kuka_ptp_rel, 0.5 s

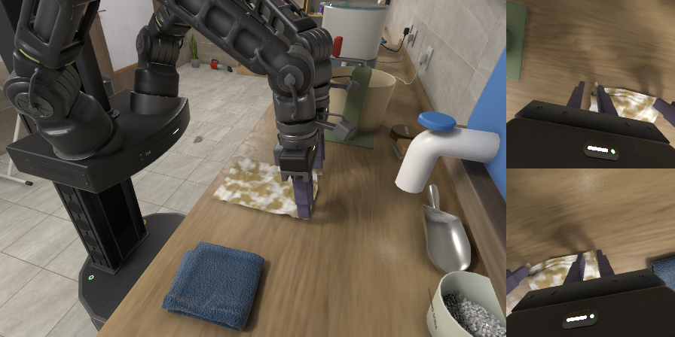R joints -23 38 -23 89 -10 45 9, 620 -171 915, 21 0 -98, 0 -100 0, 28. L joints -29 48 -10 78 -20 52 33, 620 7 915, 21 0 -98, 0 -100 0, 29. Torso joints 544. Camera 648 -600 1296, -25 78 -58, 95 32 2

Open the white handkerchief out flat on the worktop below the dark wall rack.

R: PTP_REL {A1 -5.78, A2 -1.35, A3 -4.24, A4 0.00, A5 0.35, A6 5.36, A7 14.45}
R: GRIP(63.7)
L: PTP_REL {A1 1.36, A2 -10.31, A3 1.66, A4 9.20, A5 -0.97, A6 0.10, A7 -8.04}
